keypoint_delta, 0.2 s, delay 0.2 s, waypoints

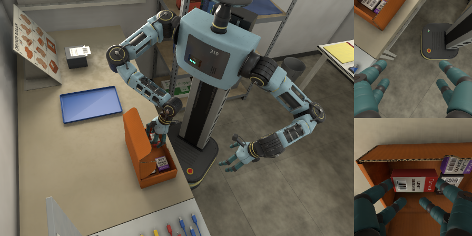R 6 953 617, -32 94 -11, 36 2 -93, 64, tips 19 -38 131, 19 43 131, -19 19 129, -19 -20 129. L 336 866 493, -35 91 24, 55 0 83, 87, tips 19 51 132, 19 -52 131, -19 -52 131, -19 52 131. Base. Camera 1794, 10 78 62, 99 -13 0

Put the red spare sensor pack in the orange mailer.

R497562499507501484497499512t500514498i500477497m500499500r500501500 L499500501498500496503500503t500500500i500500500m500500500r500500500 B500499501
